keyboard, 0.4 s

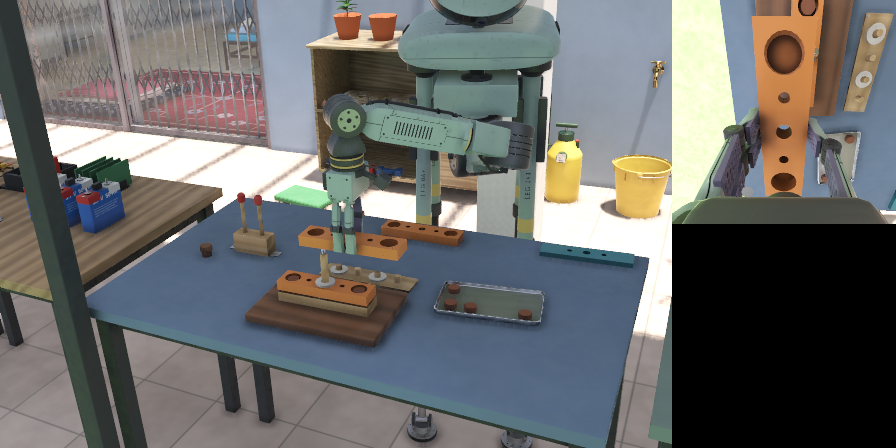R -5 617 1282, 1 100 0, 42 0 91, 52. Base. Camera 826, -2 42 91, 100 6 0

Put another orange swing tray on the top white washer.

> a50 f6 w60 x6
